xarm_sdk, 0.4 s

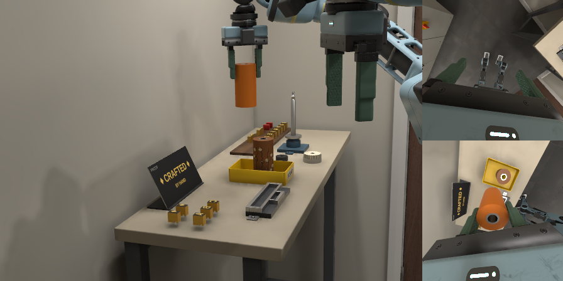R 465 -589 300, 0 0 -100, -100 -8 0, 56. L 423 90 324, 0 0 -100, 0 -100 0, 110. Base. Camera 657 775 443, -7 -97 -23, -100 8 -4
right.set_servo_cartesian([464.9, -589.3, 299.6, 179.9, -0.1, -85.4])
right.set_gripper_position(430)
left.set_servo_cartesian([422.9, 89.6, 324.1, 179.9, 0.0, 0.0])
left.set_gripper_position(850)
base.move(0.0, 0.0, 0.0)

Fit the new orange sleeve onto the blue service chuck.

right.set_servo_cartesian([464.9, -589.9, 300.3, 180.0, 0.0, -85.4])
right.set_gripper_position(346)
left.set_servo_cartesian([422.8, 88.9, 324.2, 180.0, 0.0, 0.0])
base.move(6.6, -29.5, -2.6)
